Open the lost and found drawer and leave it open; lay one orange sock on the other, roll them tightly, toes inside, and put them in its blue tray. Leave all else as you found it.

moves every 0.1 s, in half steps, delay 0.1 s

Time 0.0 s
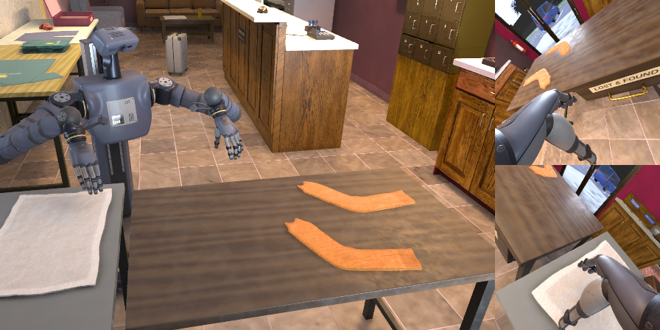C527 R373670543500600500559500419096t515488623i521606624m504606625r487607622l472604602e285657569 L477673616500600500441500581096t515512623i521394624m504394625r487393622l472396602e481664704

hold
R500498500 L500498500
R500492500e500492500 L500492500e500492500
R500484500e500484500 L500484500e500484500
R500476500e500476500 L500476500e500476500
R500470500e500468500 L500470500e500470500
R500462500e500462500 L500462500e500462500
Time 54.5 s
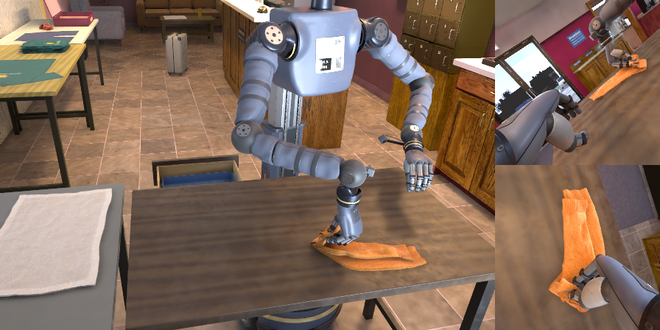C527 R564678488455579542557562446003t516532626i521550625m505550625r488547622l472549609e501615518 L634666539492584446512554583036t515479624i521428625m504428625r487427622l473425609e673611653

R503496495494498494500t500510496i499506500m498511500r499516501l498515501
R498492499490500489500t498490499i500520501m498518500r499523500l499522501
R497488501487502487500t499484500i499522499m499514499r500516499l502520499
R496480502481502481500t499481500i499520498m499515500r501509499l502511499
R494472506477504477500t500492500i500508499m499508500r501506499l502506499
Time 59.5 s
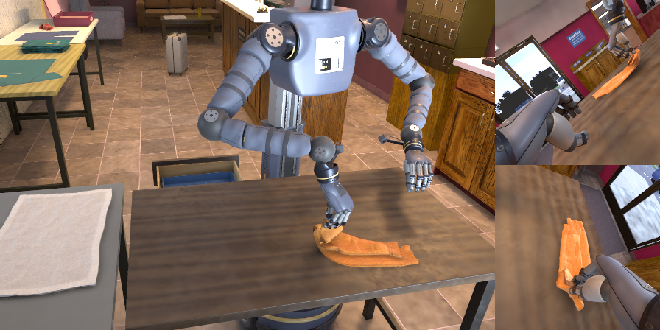C527 R560668492474595516579531447000t516541626i522555627m506553626r487547621l472549610e476607521 L634666539492584446512554583036t515479624i521428625m504428625r487427622l473425609e673611653

R524512491519480527500
R528520489516480528500
R531528488512480526500
R533532487510484522500
R536534487508488519500
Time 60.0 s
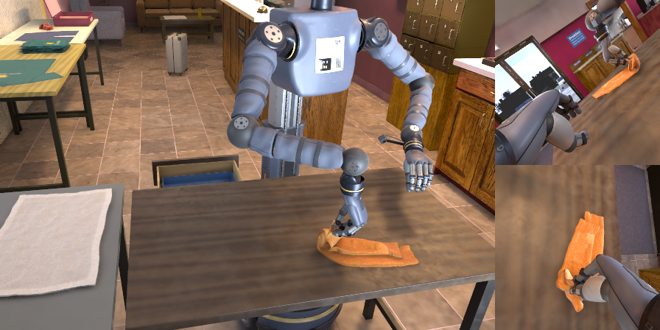C527 R566672490448582523575557467000t516541626i522555627m506553626r487547621l472549610e497609514 L634666539492584446512554583036t515479624i521428625m504428625r487427622l473425609e673611653

R536536487505492515500
R533534487503494511500
R525524489501496503500t503532484i498483493m498495496r500507501l499506501
R516510493498498496500t500502496i499503498m498510499r500515501l498516501
R508498495496500491500t499480499i499517500m498515500r499523501l499523500
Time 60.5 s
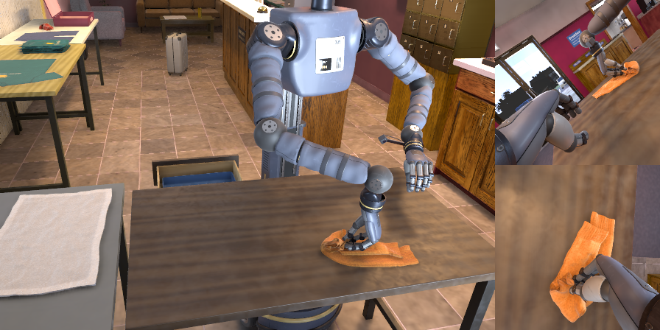C527 R574680486439576522571565474000t516542625i524555627m505554625r487551622l471552610e515611513 L634666539492584446512554583036t515479624i521428625m504428625r487427622l473425609e673611653

R501492498496500488500t499475499i499520498m499520500r500522500l501520499
R497486501493502484500t500475500i498518498m500515500r501513499
R495480501492504479500t500490500i499507499m500508500r501506499l502506499
R493472503489506472500t500498500m500502500
R491466504486508468500
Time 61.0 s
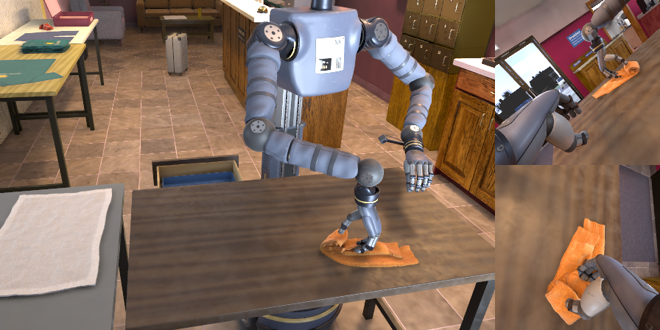C527 R574677486451585518579552469044t515517624i521576625m504575625r488575621l472576609e508611513 L634666539492584446512554583036t515479624i521428625m504428625r487427622l473425609e673611653

R488464504486510466500i500499500l500501500
R488468504486512466500t500501500
R487476506485512467500
R485484510484512469500
R483494513484512469500
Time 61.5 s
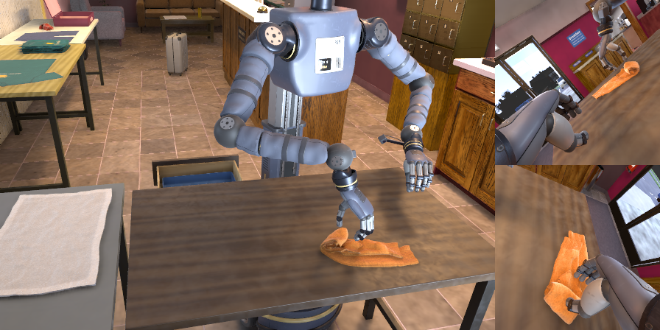C527 R573669487481598508587521456042t515519624i521575625m504575625r487575621l473577609e487611518 L634666539492584446512554583036t515479624i521428625m504428625r487427622l473425609e673611653

R482500515482514468500
R481504516482514468500
R481504516481514470500
R483506518482512471500
R485506517483512474500
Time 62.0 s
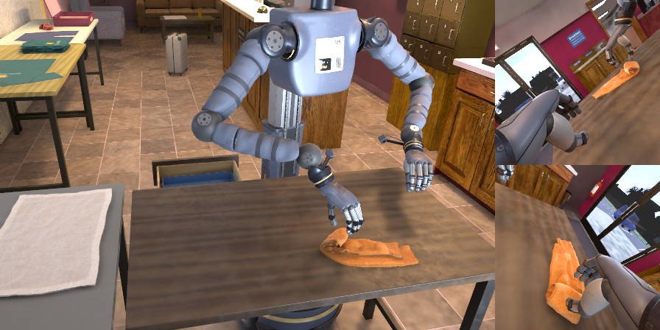C527 R569669490509599492582488444042t515519624i521575625m504575625r487575621l473577609e470613530 L634666539492584446512554583036t515479624i521428625m504428625r487427622l473425609e673611653

R488504512486510480500e473512545
R491502507491506488500e484508530
R496500502497502493500
R499502502
hold
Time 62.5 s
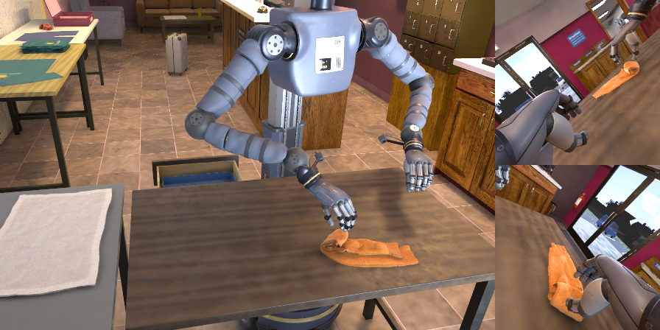C527 R567669492522596483576472441042t515519624i521575625m504575625r487575621l473577609e463615540 L634666539492584446512554583036t515479624i521428625m504428625r487427622l473425609e673611653

hold
R493510500494504494500
R486522501490508489500
R484536504489508487500
R487542502490506489500
R493544500494504494500
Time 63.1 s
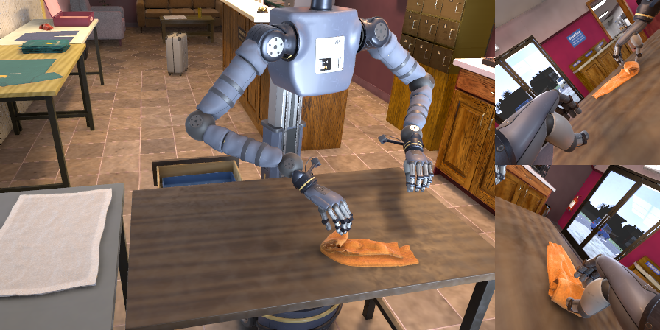C527 R565674492527593477572464440042t515519624i521575625m504575625r487575621l473577609e463620549 L634666539492584446512554583036t515479624i521428625m504428625r487427622l473425609e673611653

R499536497t500504500i500496500m500496500r500496500l500496500
R504522498498500499500t500505500m500495500r500495500l500495500
R501510498i500495500m500495500l500495500
R500504500499500497500t500504500i500496500m500495500r500495500l500495500
R500502500499500497500t499504500i500496500m500495500r500495500l500495500
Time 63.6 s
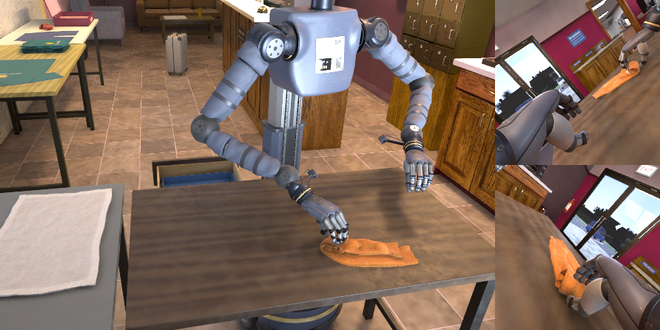C527 R565681492530592473570460440033t516523624i521571625m504571625r487571621l472573609e465625555 L634666539492584446512554583036t515479624i521428625m504428625r487427622l473425609e673611653

R500504500i500495500m500495500r500495500l500495500
R500504500498500499500t500504500i500495500m500495500r500495500l500495500
R500504500497500498500t500504500i500495500m500495500r500495500l500495500
Rt500504500i500495500m500495500r500495500l500495500
R501504498498500499500t500504500i500495500m500494500r500495500l500495500
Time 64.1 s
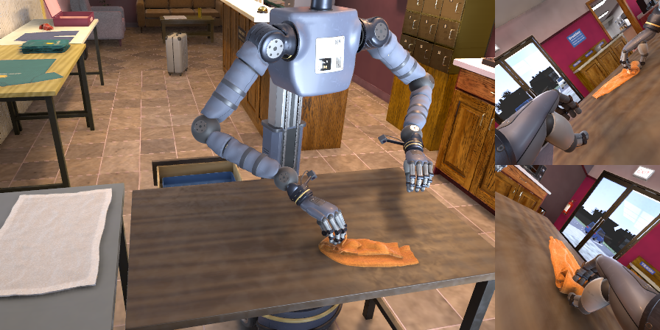C527 R565682492532591472569458441021t515528624i521565625m504564626r487564622l472565609e466626557 L634666539492584446512554583036t515479624i521428625m504428625r487427622l473425609e673611653

R501504498499500497500t500504500i500494500m500494500r500495500l500495500
R500506500499500497500t500505500i500494500m500494500r500495500l500495500
R500504500t500505500i500493499m500493499r500494500l500495500
R500498500504498505500t500506500i500492499m500492499r500494500l500495500
R499490497511496513500t500502499i500491499m501497498r500494499l500494500
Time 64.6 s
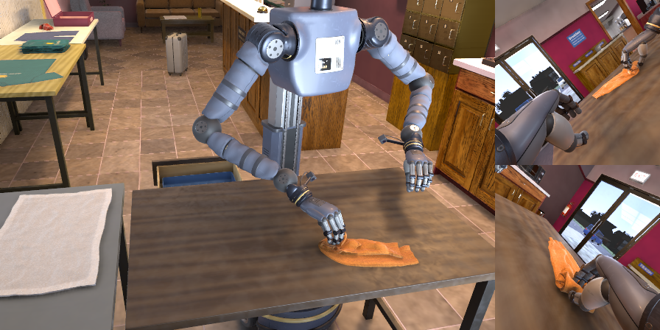C527 R565682491533590471568456442013t515532625i521559626m503559627r487557622l472557609e466627558 L634665539492584446512554583036t515479624i521428625m504428625r487427622l473425609e673611653

R499478497515492521500r500493499l501494500
R498468496521490527500i500491498r500494500l501495500
R498466496522488529500t500512497i499493497m500497499r500496500l501498500
R499470497522488529500t502528490i498485493m500493497
R504478498522486529500t505542480i497479489m500489495
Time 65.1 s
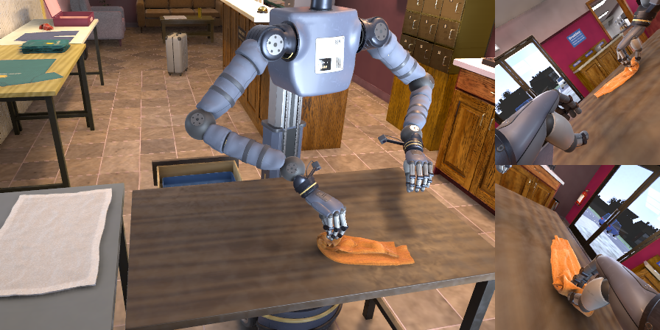C527 R564676491517598486579478442010t515529625i522553626m504556625r487549622l473549609e464613537 L634666539492584446512554583036t515479624i521428625m504428625r487427622l473425609e673611653

R505482496521486531500t506545476i498475488m500489495
R506484494518486532500r501499499
R509486496519484530500t505544476i497474487r501498499
R514490497519484530500t505544476i498472487m502489495l500499500
R519494495516482531500
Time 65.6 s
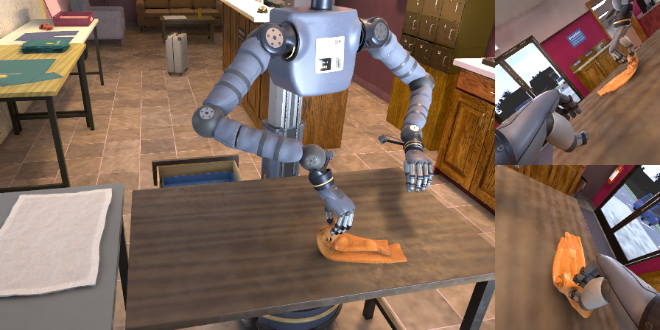C527 R564672491489599504587511452005t516534625i521554626m503553624r487549622l473550609e473606522 L634666539492584446512554583036t515479624i521428625m504428625r487427622l473425609e673611653

R527502493514480532500t505545476i497472486m502489495
R534508490512480531500i497471486m501488495
R538512490510480529500t505545475m501488494
R541514490510480529500
R541520490509482528500m502488494
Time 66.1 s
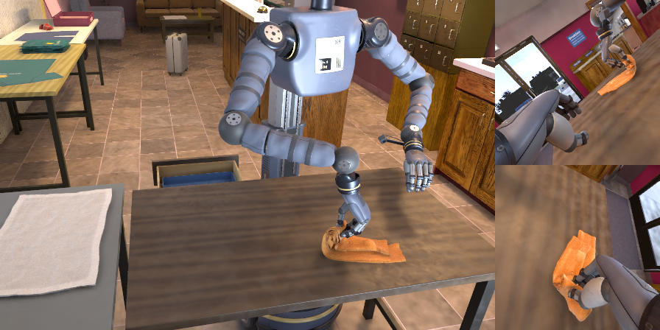C527 R570673489461591512586541471004t517534625i522553627m503552625r487548622l473549609e493607513 L634666539492584446512554583036t515479624i521428625m504428625r487427622l473425609e673611653

R543526491509486528500t504546475
R541530490507490527500i496472486
R539530489504492524500t504545476m501489494l500501500
R527518493t502534485i498483492m500498497r499507501l499506501
R515506498500498500500t499507497i499507500m500513501r499517501l497520501
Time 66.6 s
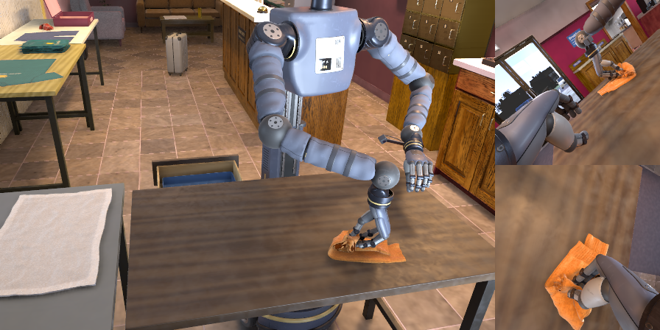C527 R580679486438577513576563485004t517533625i522553626m504551625r488548622l473549609e521607511 L634666539492584446512554583036t515479624i521428625m504428625r487427622l473425609e673611653

R504498498498500492500t498486500i501519500m500522501r499528501l499526500
R498492499496500488500t499480499i504521498m501518500r500519500l501520499
R496484500494504483500t499478499i503519497m501516500r501509499l501510499
R497476501494506475500t500491499i500508499m500507500r501505499l501506499
R493468500492508470500t500499500i500501500m500503500
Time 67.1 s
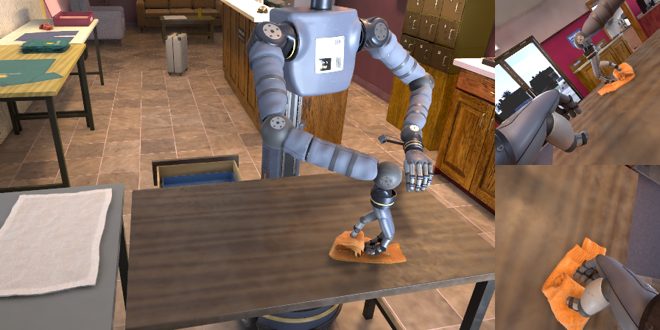C527 R583678486443582511580558483042t515518624i522575625m504574625r487573622l472575610e519608511 L634666539492584446512554583036t515479624i521428625m504428625r487427622l473425609e673611653

R489464503493510465500i499498501m500499500
R487464502491512464500
R486468503491514464500
R487478506490514466500t500501500
R485486510487514467500
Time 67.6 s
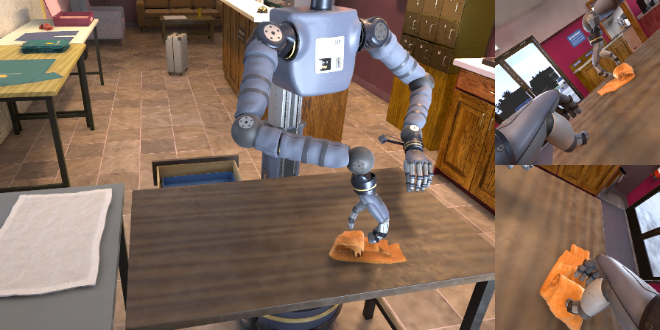C527 R581670486472596507591529471045t515517624i521577625m504576625r487577622l472579609e498608513 L634666539492584446512554583036t515479624i521428625m504428625r487427622l473425609e673611653

R481494512486514468500
R478500513486516468500
R480504514486516468500
R482506515486516468500
R482506515486516468500
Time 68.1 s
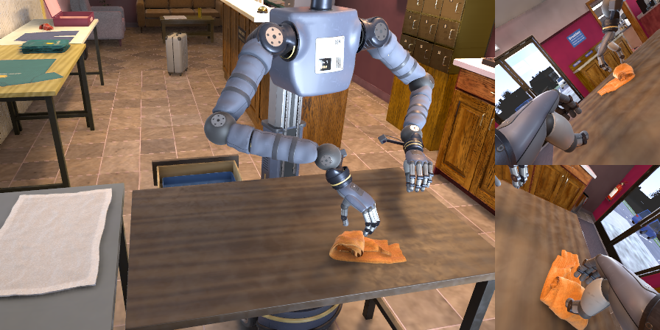C527 R578668489502600497590497457044t515517624i521577625m504576625r487577622l472579609e479611522 L634666539492584446512554583036t515479624i521428625m504428625r487427622l473425609e673611653

R483504513487514471500
R487504511489510479500
R491502507494506487500e482510526
R496502502497504493500e491504511
hold
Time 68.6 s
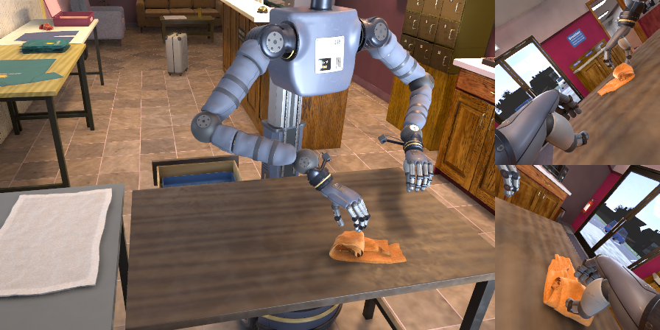C527 R575669492523596486582473449044t515517624i521577625m504576625r487577622l472579609e469615534 L634665539492584446512554583036t515479624i521428625m504428625r487427622l473425609e673611653

hold
L500500500
hold
R495508501497500493500
R489516503491502488500
R484528507488502481500
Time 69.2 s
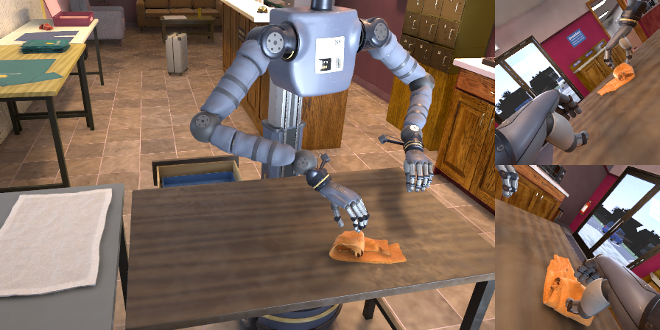C527 R574669491525595484581470449044t515517624i521577625m504576625r487577622l472579609e468615535 L634666539492584446512554583036t515479624i521428625m504428625r487427622l473425609e673611653

R483536506486502480500
R489544503491500488500
R498544499496500495500t500504500i500496500m500496500r500495500l500495500
R502530497t500505500i500495500m500495500
R500516500499500497500i500495500r500495500l500494500
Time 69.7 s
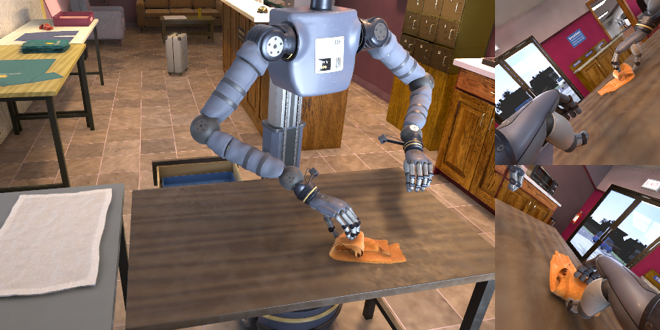C527 R572679492537590476576456452043t515518624i521576625m504575625r487576622l472578609e467622547 L634665539492584446512554583036t515479624i521428625m504428625r487427622l473425609e673611653

R500506500t500504500i500495500m500495500r500494500l500494500
Ri500495500m500495500r500494500l500495500
R500502500498500499500t500503500i500494500r500494500l500495500
R500504500t500504500i500494500m500495500r500494500l501495500
R500504500i500494500m500495500r500494500l501495500
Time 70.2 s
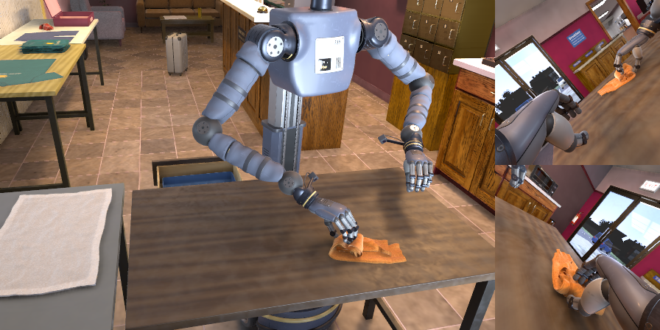C527 R572681492538589475575455452029t515524624i521568626m504568625r487567622l472569609e468624548 L634666539492584446512554583036t515479624i521428625m504428625r487427622l473425609e673611653

R500504500498500499500t500504500i500494500m500495500r500494500l500495500
Rt500504500i500493499m500495500r500494499l500495500
R499504502499502497500t500504500i500493499m500495500r500494499l500495500
R500506500t500505500i500493500m500495500r500494500l500495500
Rt500505500m500495500r500495500l500495500
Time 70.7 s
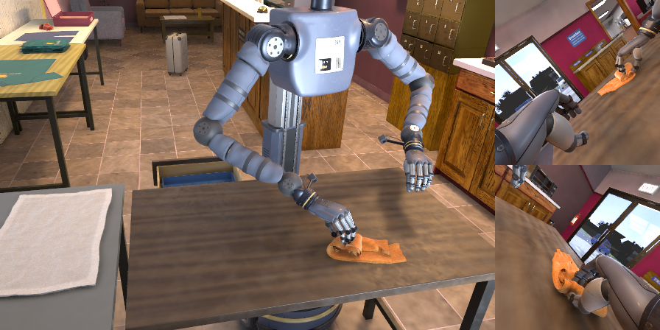C527 R572682492539588474574453452017t515529624i521560626m504561625r487559622l472561609e468625550 L634666539492584446512554583036t515479624i521428625m504428625r487427622l473425609e673611653

R500506500500500500500t500505500i500493500m500494500r500494500l500495500
Rt500506500i500491499m500494500r500494499l500495500
R500498500505496508500t500507500i500490498m500493499r500494499l500495500
R501488498511494516500t500503499i500494498m500492498r501494499l500495500
R500478496515494525500m500492499l500496500
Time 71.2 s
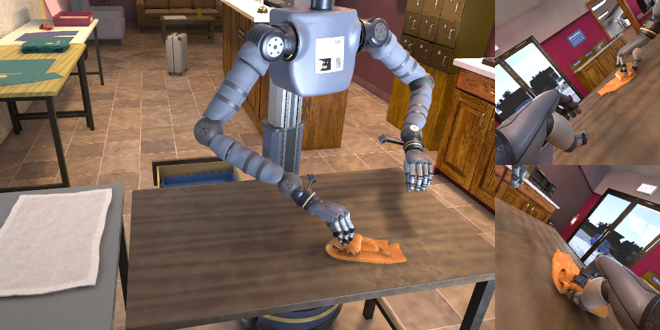C527 R572681492539589475575454453009t515530626i522554627m504556627r487551622l472553609e468624549 L634665539492584446512554583036t515479624i521428625m504428625r487427622l473425609e673611653

R500470496516492531500m500493499
R500468496518490532500t501523494i498489496m500496497
R500470496520490533500t503538485i497481492m501493494
R502476497517488534500t506548475i497474487m501489492
R504480498517486534500t506547475
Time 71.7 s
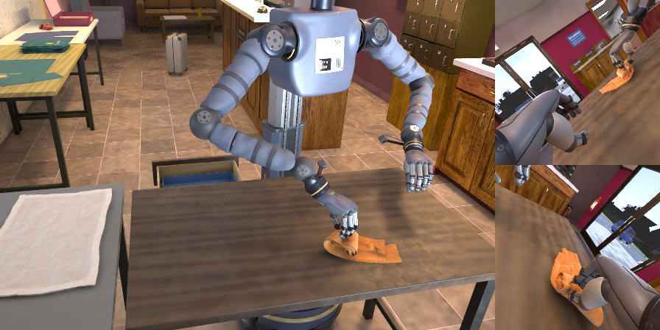C527 R572675491515598491587483453005t516532625i522552626m504552626r488547621l472549609e469608526 L634666539492584446512554583036t515479624i521428625m504428625r487427622l473425609e673611653

R508484498517486534500
R511486497515486533500t506547474i496473486m504488494
R514488497513486533500
R519494495513486533500m502487493
R528500496511482532500
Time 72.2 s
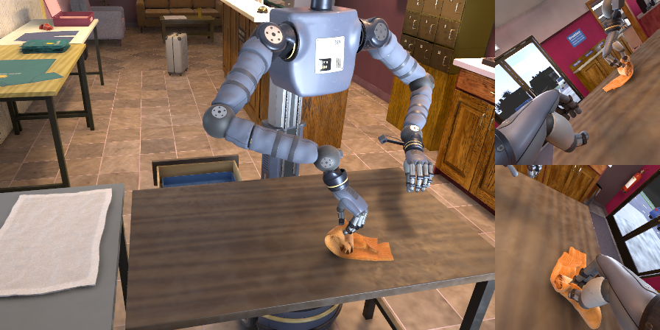C527 R572671491484599505592516465004t517533625i522552626m507552626r488548622l472549609e481603514 L634666539492584446512554583036t515479624i521428625m504428625r487427622l473425609e673611653

R534506494509480531500
R539510493508480533500
R545514492507482532500
R546520493506484529500
R545524494506488529500
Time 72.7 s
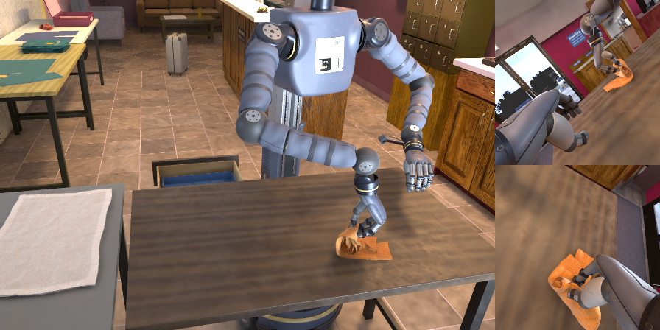C527 R580673489455589508587546483004t518533626i522551626m509551625r488548622l472549609e506603508 L634666539492584446512554583036t515479624i521428625m504428625r487427622l473425609e673611653

R545528494504490528500
R542530492502492524500t504546475i496475487
R529520494501496514500t501534484i498486493m496496496r499507501l498507501
R516506496499498502500t498506496i500508499m496513500r499518502l498518502
R505498499498500492500t497485499i500524500m497525501r499528501l500525501
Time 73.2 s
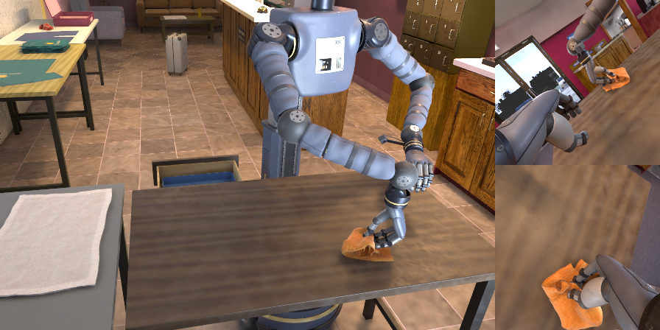C527 R591679488436576507576565492004t518533626i522552626m508552625r488549622l471551610e532603511 L634666539492584446512554583036t515479624i521428625m504428625r487427622l473425609e673611653

R500494500498500487500t498479500i498522500m498521500r501520499l502523499
R498486499499502483500t499477500i497521498m499516499
R496478500497506477500t500491500i499508499m500506499r501506499l501507498
R493468500494508471500t500499500i500502500m500502500
R490462501494510466500
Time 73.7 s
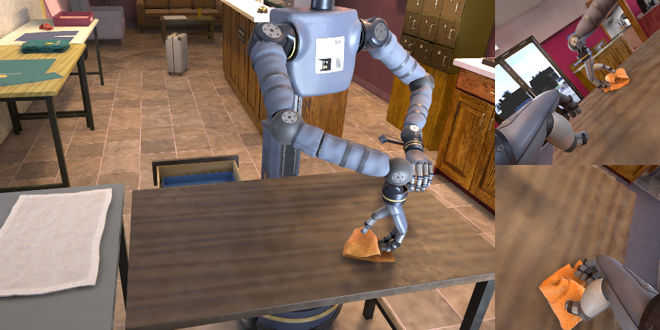C527 R592676487446584506583554490051t515513624i520580625m504578625r488576622l472579609e525604509 L634666539492584446512554583036t515479624i521428625m504428625r487427622l473425609e673611653

R487462502494510464500t500502500i500498500
R485466502494512464500
R483476506494512464500
R481484508491512464500e416502515
R478494510490514466500
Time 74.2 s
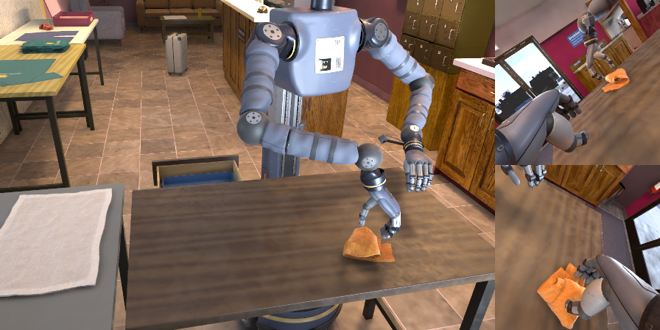C527 R590668488477597504595524478048t515515624i521577625m504578625r488578622l472580609e501605509 L634666539492584446512554583036t515479624i521428625m504428625r487427622l473425609e673611653

R474500512490514466500
R473504514490514466500
R473504514490516466500
R475504515489514468500
R477504514490512471500
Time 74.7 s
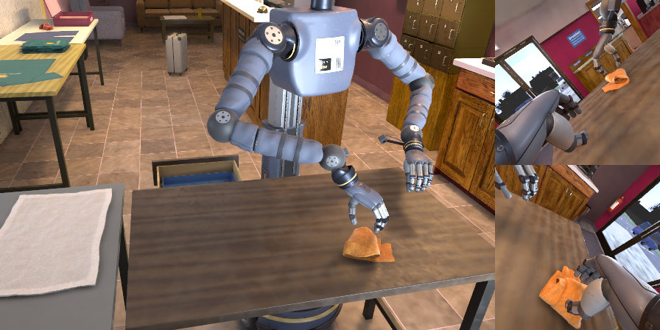C527 R584667491508600495593491465048t515515624i521577625m504578625r488578622l472580609e481607518 L634666539492584446512554583036t515479624i521428625m504428625r487427622l473425609e673611653

R484504511493510477500
R489502507495506485500
hold
hold
hold
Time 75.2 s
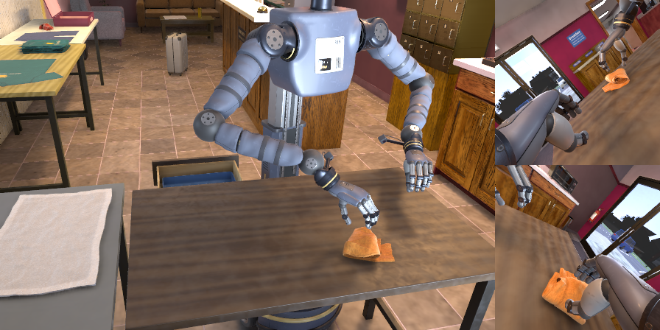C527 R581667493525596488587472460048t515515624i521577625m504578625r488578622l472580609e472611527 L634666539492584446512554583036t515479624i521428625m504428625r487427622l473425609e673611653

R497508498497504493500
R491514495492506486500
R487524495488510477500
R485530493486510473500
R487540495489508479500
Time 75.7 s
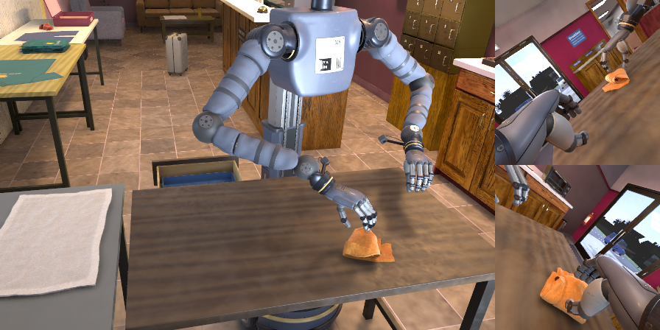C527 R580670491534592482582462458048t515515624i521577625m504578625r488578622l472580609e470616533 L634666539492584446512554583036t515479624i521428625m504428625r487427622l473425609e673611653

R494544494493506489500t500504500i500496500m500496500r500496500l501494500
R499540497t500505500i500495500m500495500r500495500l501493500
R503530499m500495500r500495500l500493500
R501514498t500504500i500495500m500495500r500495500l500494500
R500506500499500497500t500504500m500495500r500495500l500494500
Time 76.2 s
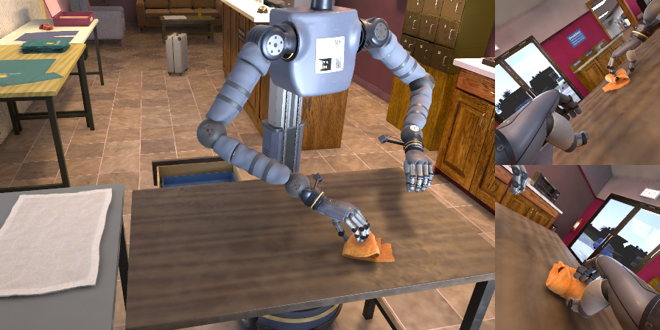C527 R579680490542587475576451457039t515520624i521573625m504574625r488574622l473574609e472624544 L634666539492584446512554583036t515479624i521428625m504428625r487427622l473425609e673611653

R499504502t500504500i500495500m500495500r500495500l500495500
R499504502t500504500i500495500m500495500r500495500l500495500
R497504501t500504500i500495500m500495500r500495500l500495500
R498504499500500500500t500505500i500495500m500495500r500495500l500496500
R498506499t500505500i500494500m500494500r500495500l500496500
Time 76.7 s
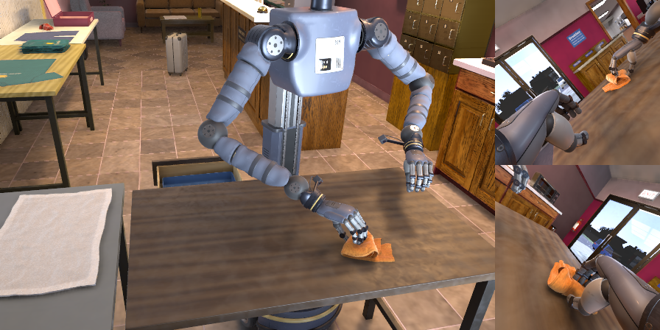C527 R579681490543587475575450457028t515524624i521567626m504567626r488566622l472565609e472625545 L634666539492584446512554583036t515479624i521428625m504428625r487427622l473425609e673611653

R499506502498500499500t500505500i500494500m500494500r500495500l500496500
Rt500505500i500493500m500494500r500495500l500496500
R499506502t500506500i500492499m500493499r500495500l500496500
Rt500506500i500491499m500492499r500494500l500496500
R497508501501500498500t500507500i500495499m500496499r500494500l500496500
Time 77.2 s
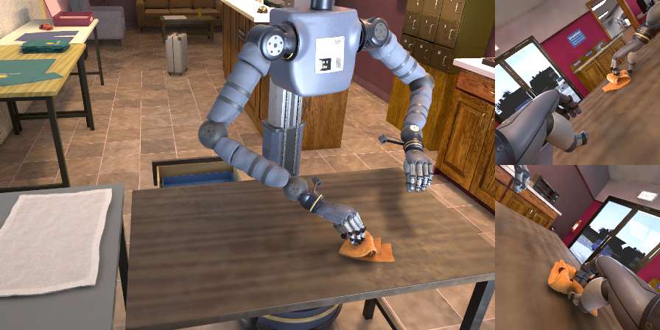C527 R579681490544586474575449458018t515530625i521563627m504562627r488559622l472559609e473626546 L634666539492584446512554583036t515479624i521428625m504428625r487427622l473425609e673611653

R497510501t500508499r500494499l500496500
R497508501502500501500t501511497i499490497m501493497r500495499l500496500
R500498500506498513500t503527489i499481493m501488495r500495499
R502488497512496523500t505539480i498473489m501484493
R502480497516496531500t506541477i498472488m501484493
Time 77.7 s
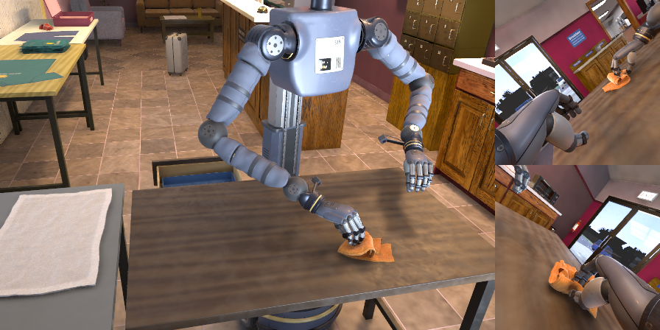C527 R579681490543587475576451458009t515535625i521560626m504560626r487553622l472553609e472625544 L634666539492584446512554583036t515479624i521428625m504428625r487427622l473425609e673611653

R500474496520494533500i497474488
R500472496519494535500i497474487l501499500
R503472495518492536500i498473487m500485493r500497499l501498500
R507476497516492535500t505539477
R508478495516490535500
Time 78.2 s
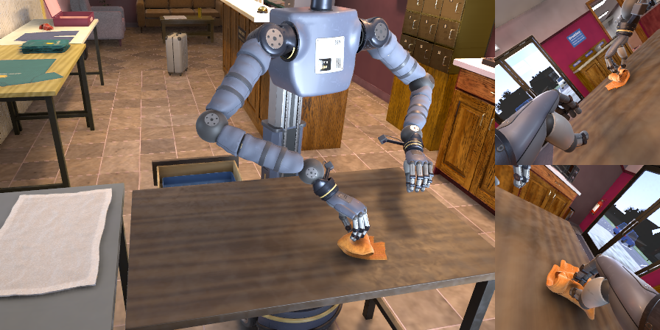C527 R578675490515598491588482457005t516538624i522557626m504557626r487551622l473552609e475609523 L634666539492584446512554583036t515479624i521428625m504428625r487427622l473425609e673611653

R508482498516490535500t506540477r500497500
R509484496516490535500i499473487
R515490495514488534500l500499500
R523494493513486533500t506541477
R532500493512486535500
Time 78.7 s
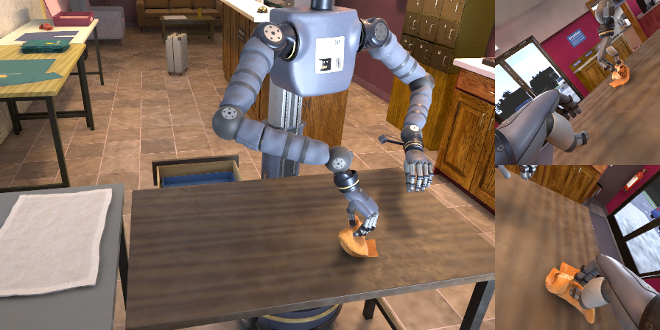C527 R579671489483598505592517465004t515537624i520557626m502556625r487549622l473550609e488602511 L634666539492584446512554583036t515479624i521428625m504428625r487427622l473425609e673611653

R540506491510484534500m502486494
R546514490510484534500
R548520489508486533500i499473487
R547526491507490532500m503486493
R546530490506492529500
